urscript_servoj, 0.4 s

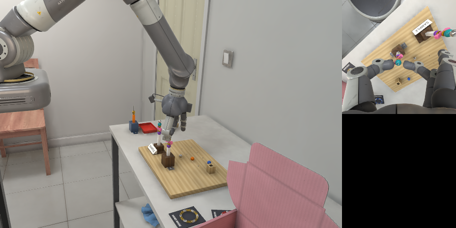R joints 25 46 12 101 -21 46 -70, 575 -126 147, -7 8 -99, 66 75 1, 21, tips 0 -24 158, 30 106 171, 0 20 160, -30 106 171. Torso joints 852. Base. Camera 148 -997 602, 41 84 -35, 90 -42 5
servoj([0.4343, 0.7946, 0.2133, 1.7628, -0.3616, 0.8025, -1.2141])
rq_move(220)
set_thumb([0.000, -0.024, 0.158])
set_index([0.030, 0.106, 0.171])
set_middle([0.000, 0.020, 0.160])
set_ring([-0.030, 0.106, 0.171])
set_torso([0.852])
set_base([0.000, 0.000, 0.0000])

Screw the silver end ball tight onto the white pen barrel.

servoj([0.4322, 0.7720, 0.2176, 1.7604, -0.3641, 0.8318, -1.2207])
rq_move(218)
set_index([0.030, 0.121, 0.160])
set_middle([0.000, 0.022, 0.160])
set_ring([-0.030, 0.121, 0.160])
set_base([0.000, 0.000, -0.0001])
